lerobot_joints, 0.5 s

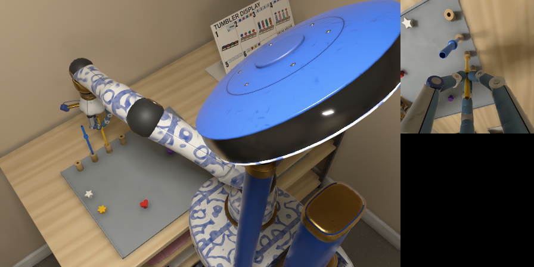R joints -41 55 -46 64 37 75 51, 618 189 1022, 0 0 -100, 61 -79 0, 4, tips 0 -10 147, 9 5 147, -8 5 147. Torso joints 593. Base. Camera -294 468 2084, 48 -38 -79, -64 -77 -2
{"j1.pos": -40.8, "j2.pos": 54.7, "j3.pos": -45.7, "j4.pos": 63.5, "j5.pos": 37.4, "j6.pos": 75.1, "j7.pos": 51.5, "grip.pos": 3, "thumb_x.pos": 0.0, "thumb_y.pos": -10.3, "thumb_z.pos": 146.8, "index_x.pos": 8.6, "index_y.pos": 4.9, "index_z.pos": 146.8, "middle_x.pos": -8.2, "middle_y.pos": 4.9, "middle_z.pos": 147.2, "t1.pos": 593.1, "forward.pos": 0.0, "left.pos": 0.0, "turn_left.pos": 0.0}

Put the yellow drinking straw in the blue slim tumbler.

{"j1.pos": -40.6, "j2.pos": 53.5, "j3.pos": -46.1, "j4.pos": 61.8, "j5.pos": 36.5, "j6.pos": 77.6, "j7.pos": 52.2, "grip.pos": 14, "thumb_x.pos": 0.0, "thumb_y.pos": 10.9, "thumb_z.pos": 132.8, "index_x.pos": -17.8, "index_y.pos": -10.4, "index_z.pos": 124.3, "middle_x.pos": 19.2, "middle_y.pos": -11.3, "middle_z.pos": 123.6, "t1.pos": 593.1, "forward.pos": 0.0, "left.pos": 0.0, "turn_left.pos": 0.0}
